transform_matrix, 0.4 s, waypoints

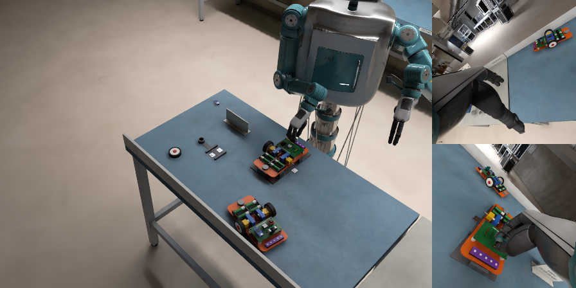R 390 -88 97, 4 -2 -100, 88 -48 5, 7, tips 14 36 124, 24 57 125, 5 57 125. L 467 280 327, 0 0 -100, -100 0 0, 96, tips 15 12 123, 21 -106 124, 4 -106 125. Base. Camera 1804 127 1389, -66 -28 -69, -39 92 0
right matrix: 0.477 0.878 0.042 0.390 0.879 -0.476 -0.019 -0.088 0.003 0.046 -0.999 0.097; gripper: 0.007; thumb: 0.014 0.036 0.124; index: 0.024 0.057 0.125; middle: 0.005 0.057 0.125
left matrix: 0.000 -1.000 0.000 0.467 -1.000 0.000 0.000 0.280 0.000 0.000 -1.000 0.327; gripper: 0.096; thumb: 0.015 0.012 0.123; index: 0.021 -0.106 0.124; middle: 0.004 -0.106 0.125
base: 0.000 0.000 0.000

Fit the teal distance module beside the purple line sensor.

right matrix: 0.483 0.874 0.043 0.390 0.875 -0.483 -0.019 -0.088 0.004 0.047 -0.999 0.095; gripper: 0.000; thumb: 0.017 0.061 0.113; index: 0.021 0.044 0.119; middle: 0.006 0.045 0.120
left matrix: 0.001 -1.000 0.000 0.467 -1.000 -0.001 0.000 0.279 0.000 0.000 -1.000 0.327
